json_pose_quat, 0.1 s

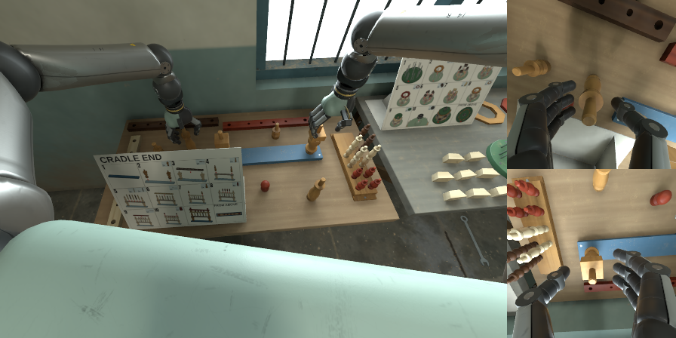R 605 -177 934, 0 1 -100, -22 98 1, 66, tips 0 -43 145, 23 41 147, 0 41 147, -23 40 147. L 584 345 840, 4 8 -100, 47 -88 -5, 57, tips 0 40 144, 23 -32 147, 0 -35 147, -23 -32 147. Base. Head 8 60. Camera 122 10 1447, 49 7 -87, 14 -99 0
{"right": {"position": [0.605, -0.177, 0.934], "rotation": [0.000, 0.111, -0.994, -0.003], "gripper": 0.066, "thumb": [0.000, -0.043, 0.145], "index": [0.023, 0.041, 0.147], "middle": [0.000, 0.041, 0.147], "ring": [-0.023, 0.040, 0.147]}, "left": {"position": [0.584, 0.345, 0.840], "rotation": [0.035, -0.969, -0.242, -0.028], "gripper": 0.057, "thumb": [0.000, 0.040, 0.144], "index": [0.023, -0.032, 0.147], "middle": [0.000, -0.035, 0.147], "ring": [-0.023, -0.032, 0.147]}, "base": [0.000, 0.000, 0.000], "head": [0.136, 1.048]}

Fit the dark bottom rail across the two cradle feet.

{"right": {"position": [0.605, -0.177, 0.933], "gripper": 0.067, "thumb": [0.000, -0.044, 0.145], "index": [0.023, 0.040, 0.147], "ring": [-0.023, 0.041, 0.147]}, "left": {"position": [0.584, 0.345, 0.841], "gripper": 0.060, "thumb": [0.000, 0.042, 0.145], "index": [0.023, -0.036, 0.146], "middle": [0.000, -0.036, 0.146], "ring": [-0.023, -0.036, 0.146]}}
